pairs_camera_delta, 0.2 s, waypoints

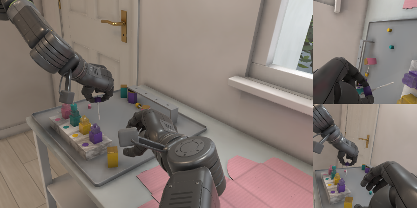R -55 75 550, -58 40 71, 12 -82 56, 36, tips 15 21 124, 21 72 125, 4 72 125, -12 73 122, -28 75 109. L -170 -15 755, -24 49 84, -94 10 -32, 7, tips 15 -31 124, 16 -61 125, 6 -45 63, -10 -43 57, -22 -41 52. Base. Camera 472, 5 -90 -44

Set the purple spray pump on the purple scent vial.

R: position x=+0 y=+0 z=+0 rotation rx=-0.1 ry=+0.5 rz=+0.2 grip=+1 thumb thumb_x=+0 thumb_y=+0 thumb_z=+0 index index_x=+0 index_y=+0 index_z=+0 middle middle_x=+0 middle_y=-1 middle_z=-1 ring ring_x=+0 ring_y=+0 ring_z=+0 little little_x=+0 little_y=+0 little_z=+0 | L: position x=+1 y=-4 z=-19 rotation rx=+7.6 ry=+4.7 rz=+5.0 grip=-7 thumb thumb_x=+1 thumb_y=-7 thumb_z=-2 index index_x=+1 index_y=+6 index_z=-2 middle middle_x=+0 middle_y=+0 middle_z=+0 ring ring_x=+0 ring_y=+0 ring_z=+0 little little_x=+0 little_y=+0 little_z=+0 | base forward=+0 left=+0 turn_left=+0.0
